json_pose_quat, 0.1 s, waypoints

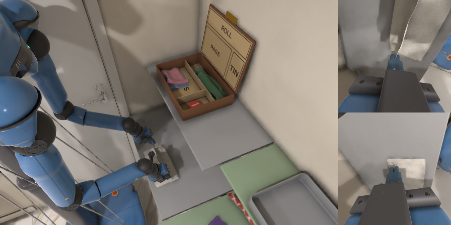R 431 -142 73, 45 6 -89, -89 2 -45, 2. L 427 90 72, 45 -5 -89, -89 -5 -45, 2. Base. Camera 303 -669 1196, 20 63 -75, 93 -36 -5
{"right": {"position": [0.431, -0.142, 0.073], "rotation": [0.186, -0.687, 0.688, -0.139], "gripper": 0.002}, "left": {"position": [0.427, 0.090, 0.072], "rotation": [0.142, -0.700, 0.674, -0.188], "gripper": 0.002}, "base": [0.000, 0.000, 0.000]}

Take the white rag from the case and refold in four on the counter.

{"right": {"position": [0.409, -0.143, 0.056], "rotation": [0.184, -0.689, 0.688, -0.137], "gripper": 0.000}, "left": {"position": [0.404, 0.090, 0.055], "rotation": [0.139, -0.700, 0.676, -0.185], "gripper": 0.000}}
